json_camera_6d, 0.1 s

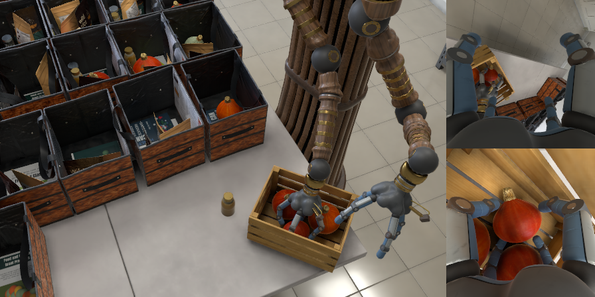R 286 316 1937, -24 84 48, -86 -41 29, 108, tips 0 -70 179, 63 -1 178, 0 57 177, -66 1 178. L 458 252 1551, -44 77 46, 14 57 -81, 195, tips 0 110 179, 110 0 179, 0 -110 179, -110 0 179. Camera 1793, 1 -61 -79
{"right": {"position": [0.286, 0.316, 1.937], "rotation": [-0.446, 0.344, -0.826, -0.862, -0.414, 0.293], "gripper": 0.108, "thumb": [0.000, -0.070, 0.179], "index": [0.063, -0.001, 0.178], "middle": [0.000, 0.057, 0.177], "ring": [-0.066, 0.001, 0.178]}, "left": {"position": [0.458, 0.252, 1.551], "rotation": [0.886, 0.293, 0.358, 0.140, 0.568, -0.811], "gripper": 0.195, "thumb": [0.000, 0.110, 0.179], "index": [0.110, 0.000, 0.179], "middle": [0.000, -0.110, 0.179], "ring": [-0.110, 0.000, 0.179]}}

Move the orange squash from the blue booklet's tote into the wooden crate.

{"right": {"position": [0.286, 0.316, 1.937], "rotation": [-0.446, 0.345, -0.826, -0.862, -0.414, 0.293], "gripper": 0.118, "thumb": [0.000, -0.070, 0.179], "index": [0.070, 0.000, 0.178], "middle": [0.000, 0.067, 0.178], "ring": [-0.069, 0.001, 0.178]}, "left": {"position": [0.458, 0.252, 1.551], "rotation": [0.886, 0.293, 0.358, 0.140, 0.568, -0.811], "gripper": 0.195, "thumb": [0.000, 0.110, 0.179], "index": [0.110, 0.000, 0.179], "middle": [0.000, -0.110, 0.179], "ring": [-0.110, 0.000, 0.179]}}
